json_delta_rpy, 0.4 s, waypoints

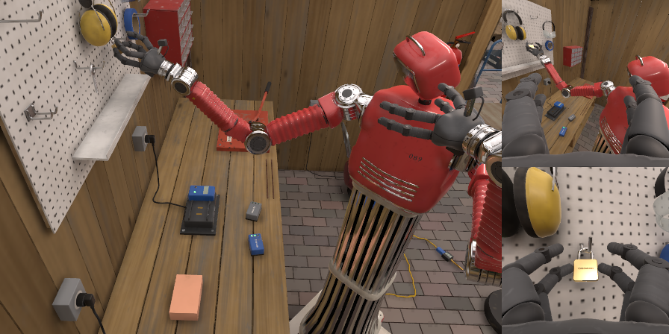R 569 -798 831, 49 -75 45, -84 -55 0, 62, tips 18 -38 139, 18 39 140, -18 27 141, -18 -27 141. L 374 91 910, -37 -93 -7, -93 36 11, 126, tips 18 74 147, 18 -74 147, -18 -74 147, -18 74 147. Camera 1105 326 1274, -56 -54 -63, -71 70 4

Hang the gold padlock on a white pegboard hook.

{"right": {"position": {"x": -36.9, "y": 35.8, "z": -5.2}, "thumb": {"thumb_x": 0.0, "thumb_y": -0.8, "thumb_z": 1.0}, "index": {"index_x": 0.0, "index_y": -0.4, "index_z": 0.1}, "middle": {"middle_x": 0.0, "middle_y": 11.0, "middle_z": -0.9}, "ring": {"ring_x": 0.0, "ring_y": -11.3, "ring_z": -0.9}}, "left": {"position": {"x": -0.2, "y": 0.3, "z": 0.0}}}
